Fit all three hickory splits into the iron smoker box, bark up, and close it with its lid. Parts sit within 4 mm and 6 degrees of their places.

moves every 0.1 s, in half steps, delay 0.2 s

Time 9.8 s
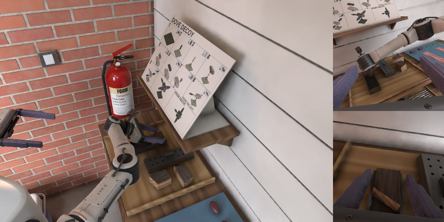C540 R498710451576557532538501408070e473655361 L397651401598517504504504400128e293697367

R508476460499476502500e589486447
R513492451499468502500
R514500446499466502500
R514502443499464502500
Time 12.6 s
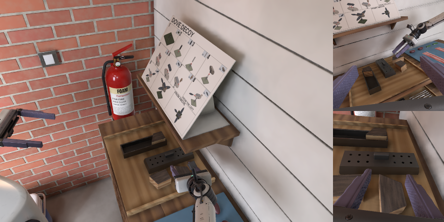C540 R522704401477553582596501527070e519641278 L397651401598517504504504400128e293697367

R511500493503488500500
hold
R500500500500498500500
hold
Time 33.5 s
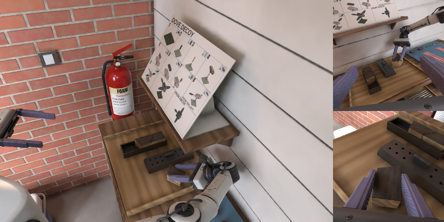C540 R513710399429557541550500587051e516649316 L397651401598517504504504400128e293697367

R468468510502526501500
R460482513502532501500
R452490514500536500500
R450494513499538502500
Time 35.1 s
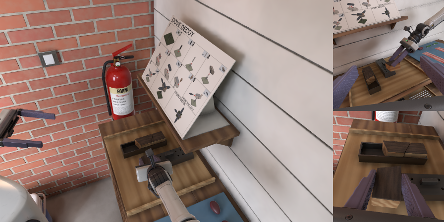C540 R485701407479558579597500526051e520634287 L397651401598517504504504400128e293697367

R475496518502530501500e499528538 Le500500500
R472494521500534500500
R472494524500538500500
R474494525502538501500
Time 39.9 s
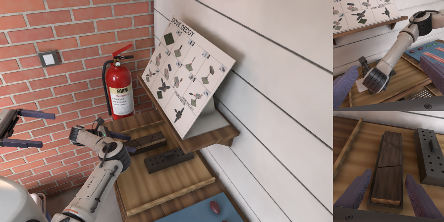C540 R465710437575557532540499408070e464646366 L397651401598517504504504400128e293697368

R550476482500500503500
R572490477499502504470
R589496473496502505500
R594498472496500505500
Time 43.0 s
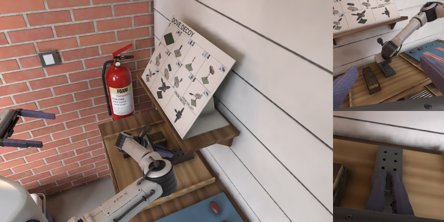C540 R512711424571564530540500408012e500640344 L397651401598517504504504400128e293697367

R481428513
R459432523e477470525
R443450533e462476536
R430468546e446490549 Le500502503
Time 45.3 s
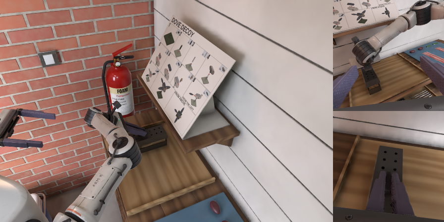C540 R480697444571563530539500408012e473637363 L397651401598517504504504400128e293697368

R501504498
R501512498
R500514500
R497514500
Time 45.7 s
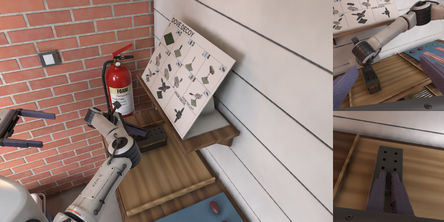C540 R480698444571564530539499408012e473637363 L397651401598517504504504400128e293697368

R498512499
R500512497
R498512499
R498508499
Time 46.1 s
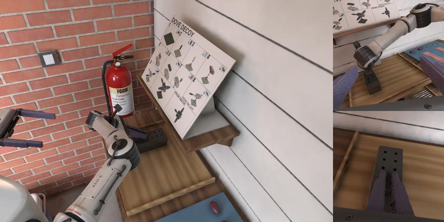C540 R480702444571564530539499408012e472640363 L397651401598517504504504400128e293697368

hold
hold
hold
R498500499500500500528
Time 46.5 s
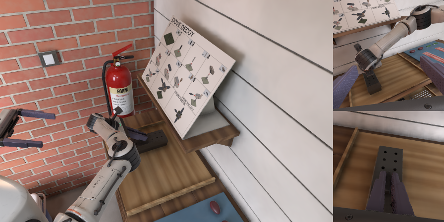C540 R480705444571564530539499408012e472641363 L397651401598517504504504400128e293697368

hold
hold
hold
hold
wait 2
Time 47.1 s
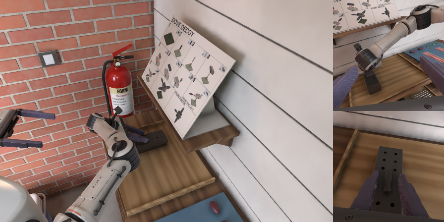C540 R480705444571564530539500408040e472641364 L397651401598517504504504400128e293697367

hold
hold
hold
R500502500
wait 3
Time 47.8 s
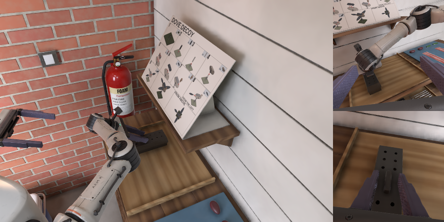C540 R480705444571564530539499408040e472641364 L397651401598517504504504400128e293697367

R496488499
R490472497500500500540
R476456491500500500540
R465448483500500500540
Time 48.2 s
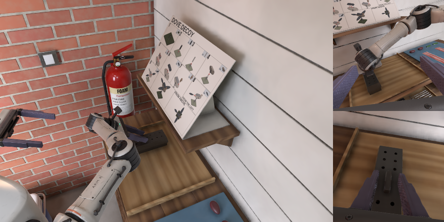C540 R479704444571564530539499408040e472641364 L397651401598517504504504400128e293697367

R453452478500500500540
R448460477500500500540
R457474482500500500535
R472484490
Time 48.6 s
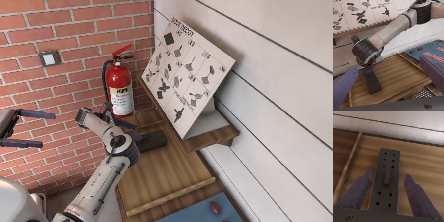C540 R471693440571564530540500408076e472635364 L397651401598517504504504400128e293697368

R487494494
hold
hold
R502500501
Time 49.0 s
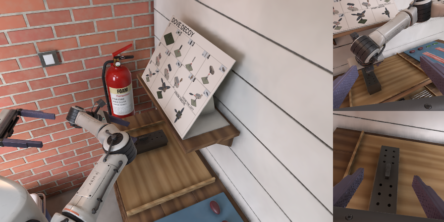C540 R466690438571564530540500408100e470633364 L397651401598517504504504400128e293697368

hold
hold
hold
hold
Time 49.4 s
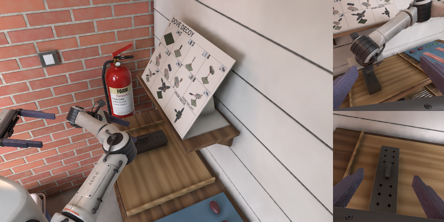C540 R466690438571564530540500408100e470633364 L397651401598517504504504400128e293697368

hold
hold
hold
hold
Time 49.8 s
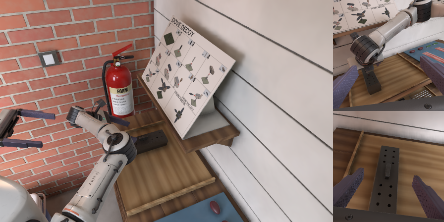C540 R466690438571564530540500408100e470633364 L397651401598517504504504400128e293697368

done
